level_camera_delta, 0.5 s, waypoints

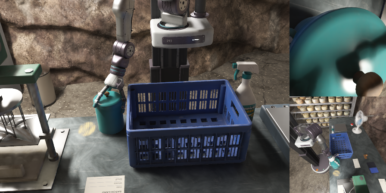R -168 628 932, -32 87 -38, -94 -23 25, 110, tips 0 -61 125, 58 34 123, -50 29 124. Camera 1589, -2 54 84, 100 4 0

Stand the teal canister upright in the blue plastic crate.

R501472500500500500486t500520503i458484503m541484496
